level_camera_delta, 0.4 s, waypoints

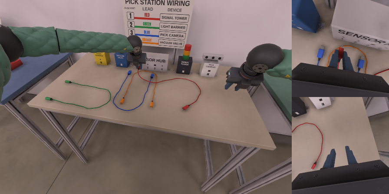R 392 390 477, 11 90 42, 97 0 -25, 32. L -46 469 788, 8 90 42, 98 0 -19, 14. Camera 1383, 0 69 73, 100 0 0

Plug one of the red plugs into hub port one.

L501499515500502500486
